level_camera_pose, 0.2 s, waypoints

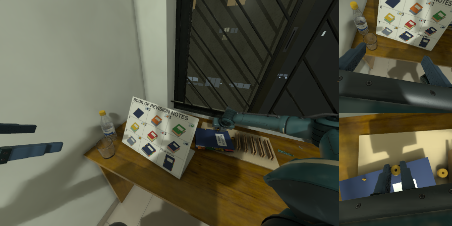R 323 491 571, 13 81 56, 97 0 -23, 19. L -304 194 190, 31 63 71, 90 5 -44, 110. Base. Camera 1307, 0 55 84, 100 0 0
R581623393513581556597500477019 L424548298531563571590505456110 B500500500

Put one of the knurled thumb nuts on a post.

R581624393513581556597500477000
